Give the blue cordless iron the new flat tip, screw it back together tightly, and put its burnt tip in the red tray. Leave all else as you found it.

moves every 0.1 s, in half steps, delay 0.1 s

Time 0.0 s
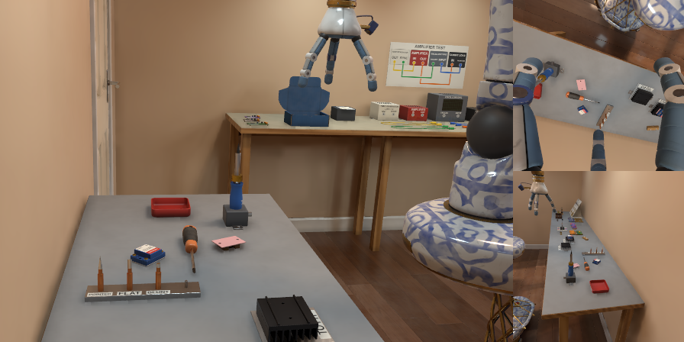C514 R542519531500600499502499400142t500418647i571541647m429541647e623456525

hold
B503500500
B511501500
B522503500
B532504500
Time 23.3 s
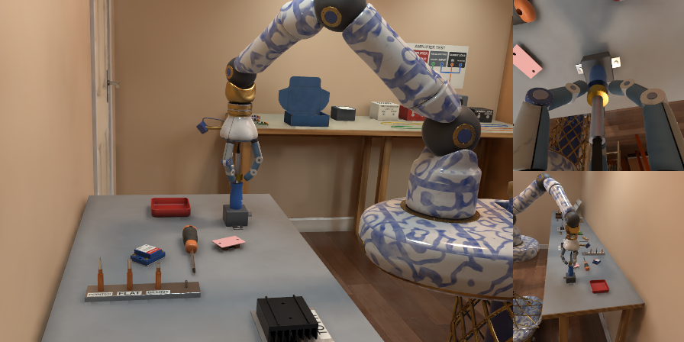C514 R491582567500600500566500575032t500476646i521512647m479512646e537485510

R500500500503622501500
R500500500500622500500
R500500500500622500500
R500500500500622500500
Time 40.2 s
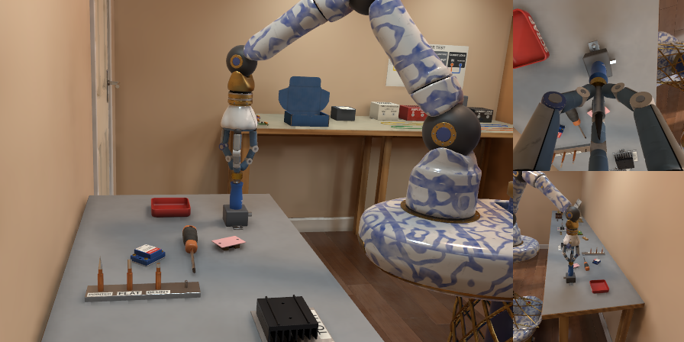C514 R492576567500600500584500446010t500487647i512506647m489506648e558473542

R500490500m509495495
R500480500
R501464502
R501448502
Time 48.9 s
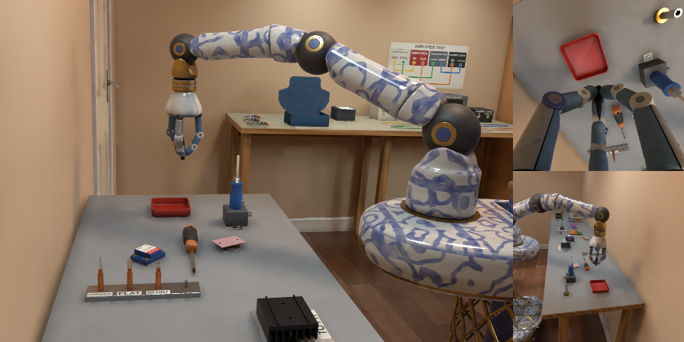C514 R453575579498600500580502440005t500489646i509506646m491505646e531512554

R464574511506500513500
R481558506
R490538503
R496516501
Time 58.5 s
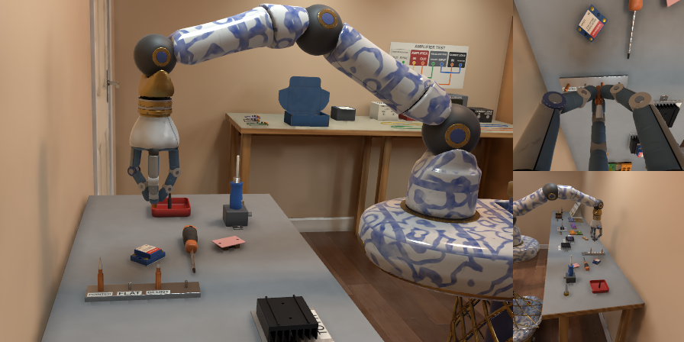C514 R459570489500600500592500461005t500490646i510505647m491505646e534489522

R541462598501508497500
R539464599501508497500i492494495m507496496
R541464598502508499500
R541462598499510498500
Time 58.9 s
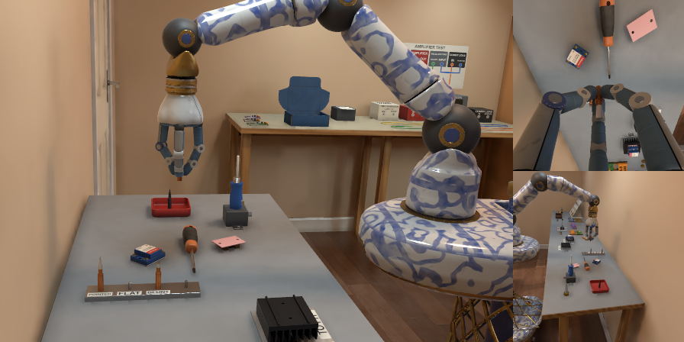C514 R467562509500600500590500456005t500490646i510505647m491505646e545479532

R541462598499510498500
R539462597499508498500
R541462596502508499500
R541462598502508499500
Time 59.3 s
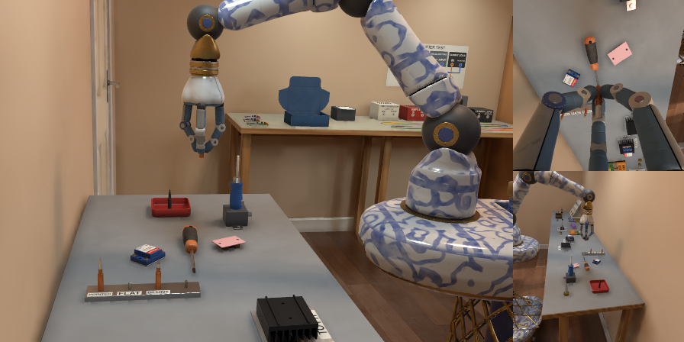C514 R476554529500600500587500450005t500489646i510505647m491505646e556472538

R541464598499510498500
R539464599499510498500
R539468597502508499500
R541490596502508499500
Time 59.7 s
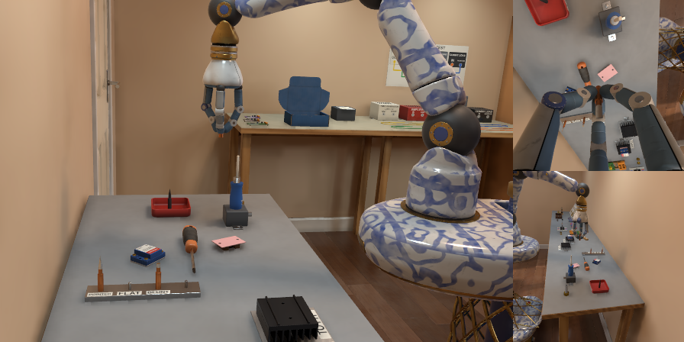C514 R484547550500600500583500444005t500489646i510505647m491505646e565469542

R538518589499508498500
R527552565499506498500
R516572539
R507566515
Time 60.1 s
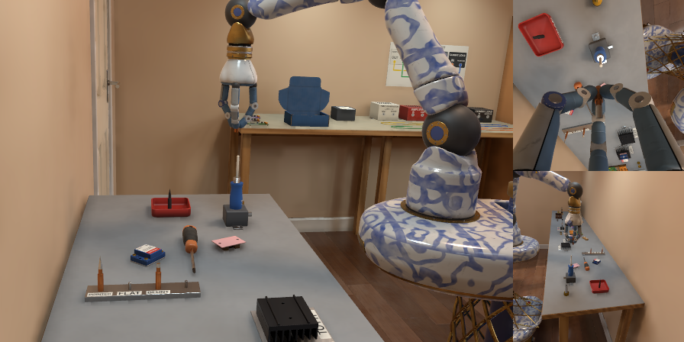C514 R491553566500600499580499440005t500489646i510505647m491505646e567470547

R502546506
R500524500
hold
R502500499
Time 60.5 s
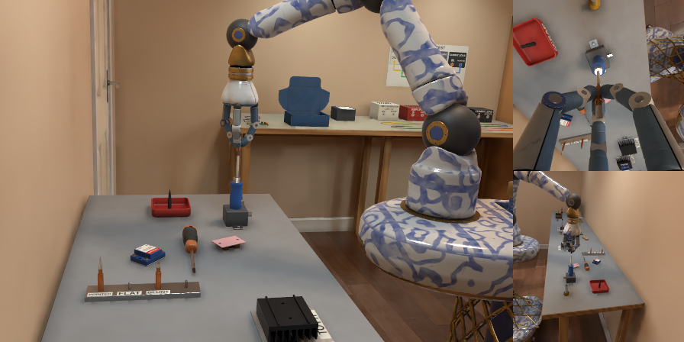C514 R491561567501600500580499440005t500489646i510505647m491505646e566471549

hold
R500500500
R500504500502500499500
R503508501506500498500
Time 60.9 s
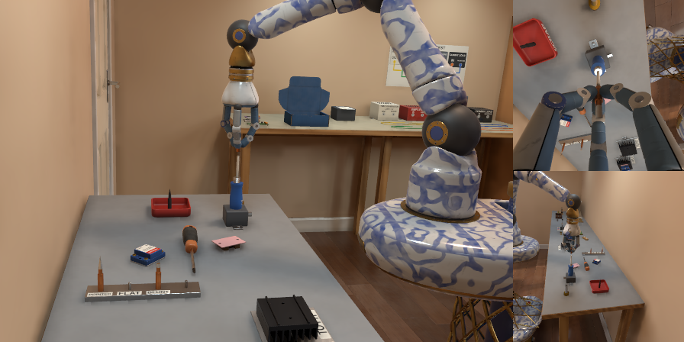C514 R492561567500600500580500440005t500489646i510505647m491505646e566471549

R502510499
R499508498
R499506498
R499504498
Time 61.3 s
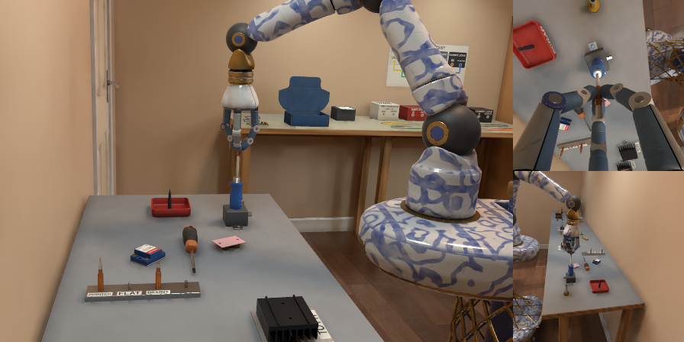C514 R492563567501600502580500440005t500489646i510505647m491505646e565471548

R499504496i491495495m506497497
R499504496
R500506500
hold
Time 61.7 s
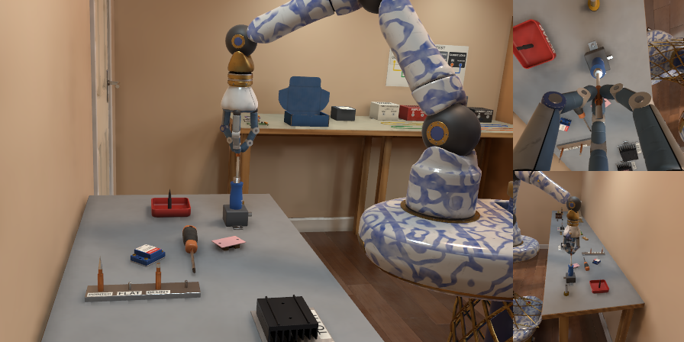C514 R492564566501600502580500440005t500489646i510505647m491505646e565472548

R501502502
hold
hold
R500506500
R500512500
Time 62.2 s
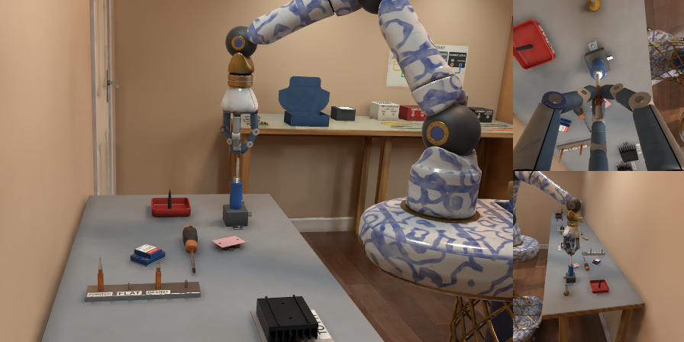C514 R492565567501600502580500440005t500490646i509505647m491505646e564472549

R500518500
R502520499
R502520499
R500516500
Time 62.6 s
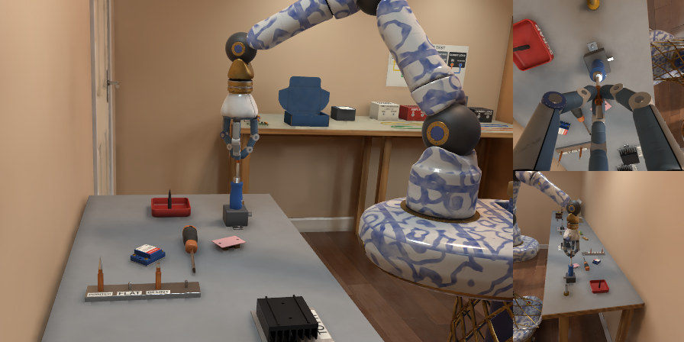C514 R492569567501600502580500440005t500489646i509505647m491505646e563473550

R500512500
hold
R500502500
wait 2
Rt500505498i493496496m505497498
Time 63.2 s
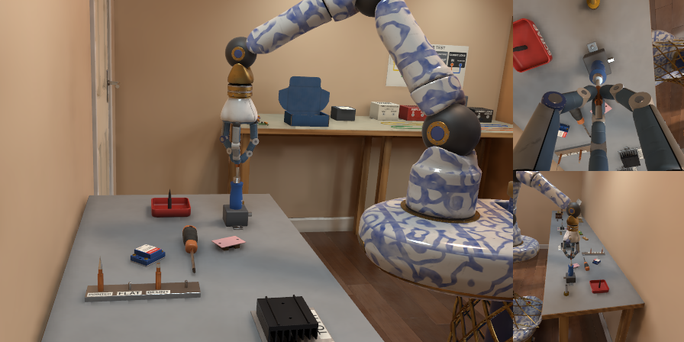C514 R492571567501600502580500440008t500488646i511506647m490506647e563473550

Rt500502499i498499499m502499499
Rt500499500i501500500m499500500
Rt500499500i501501500m499501500
Rt500498500i501501500m498501500
Rt500497500i502501500m498501500
Rt500494500i505503500m495503500
Rt500493500i507504500m493504500
hold
